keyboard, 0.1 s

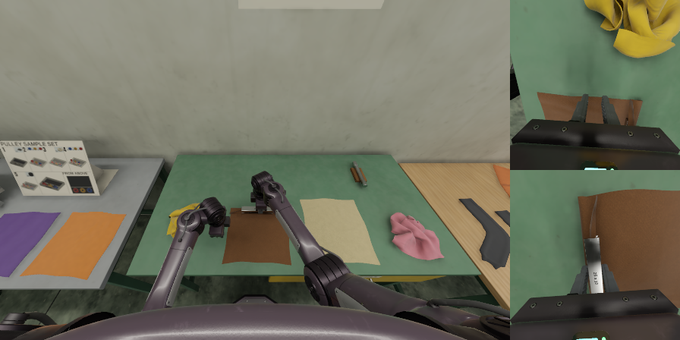R 27 728 395, 0 100 0, 0 0 -100, 25. L -141 720 290, 0 100 9, 2 -9 100, 24. Base. Head 0 49. Camera 1653, 0 75 66, 100 0 0

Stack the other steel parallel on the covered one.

R> f3 w1 x8
